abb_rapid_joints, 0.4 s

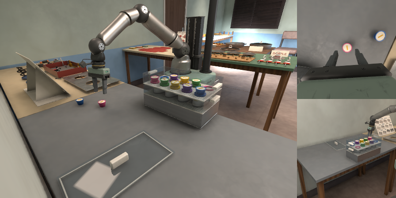R joints 27 47 31 79 -24 53 -7, 674 -82 94, 13 4 -99, 25 -97 0, 55. Torso joints 472. Base. Camera 1042 649 405, -64 -64 -43, -69 72 -4
MoveAbsJ [27.1,46.6,30.5,79.3,-23.7,53.1,-7.2], vmax, fine, tool0;
g_MoveTo 54.8;
Set_torso [472.4];
Set_base [0.0,0.0,0.0];

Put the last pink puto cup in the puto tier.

MoveAbsJ [26.8,50.2,29.9,80.1,-26.2,48.9,-6.1], vmax, fine, tool0;
Set_torso [471.1];
Set_base [0.0,0.1,0.0];
